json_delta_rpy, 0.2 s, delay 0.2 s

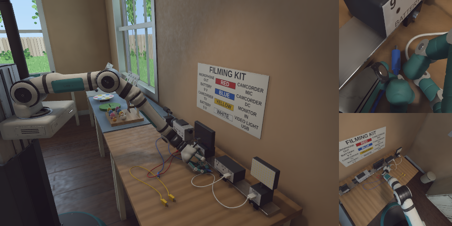R 863 -76 16, 70 -43 -57, -70 -26 -66, 28, tips 0 23 110, 26 -8 108, 11 15 146, 16 -18 82, -17 -5 146. Base. Camera 625 -966 649, 6 94 -34, 100 -7 -2

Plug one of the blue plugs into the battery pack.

{"arm": {"position": {"x": 0.7, "y": 0.0, "z": 0.5}, "grip": 0.19, "little": {"little_x": -1.4, "little_y": -0.4, "little_z": 1.8}}}
